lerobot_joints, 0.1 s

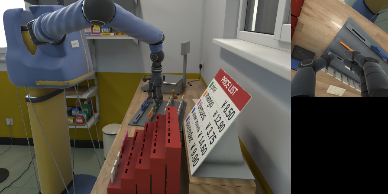R joints 104 35 -114 113 -69 7 42, 683 -134 143, -4 5 -100, -57 82 7, 26, tips 0 -25 176, 15 24 178, -15 23 178. Torso joints 836. Base. Camera 950 -1421 586, -23 92 -30, 97 24 -1
{"j1.pos": 104.3, "j2.pos": 34.8, "j3.pos": -113.6, "j4.pos": 113.4, "j5.pos": -69.1, "j6.pos": 7.3, "j7.pos": 42.5, "grip.pos": 17, "thumb_x.pos": 0.0, "thumb_y.pos": -25.1, "thumb_z.pos": 176.0, "index_x.pos": 15.2, "index_y.pos": 23.6, "index_z.pos": 177.9, "middle_x.pos": -15.2, "middle_y.pos": 23.2, "middle_z.pos": 178.0, "t1.pos": 836.2, "forward.pos": 0.0, "left.pos": 0.0, "turn_left.pos": 0.0}

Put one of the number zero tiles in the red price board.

{"j1.pos": 104.3, "j2.pos": 31.9, "j3.pos": -113.8, "j4.pos": 111.8, "j5.pos": -68.7, "j6.pos": 8.4, "j7.pos": 34.9, "grip.pos": 17, "thumb_x.pos": 0.0, "thumb_y.pos": -25.8, "thumb_z.pos": 175.9, "index_x.pos": 15.2, "index_y.pos": 23.7, "index_z.pos": 177.8, "middle_x.pos": -15.2, "middle_y.pos": 23.3, "middle_z.pos": 177.9, "t1.pos": 834.6, "forward.pos": -0.1, "left.pos": -0.1, "turn_left.pos": 0.0}
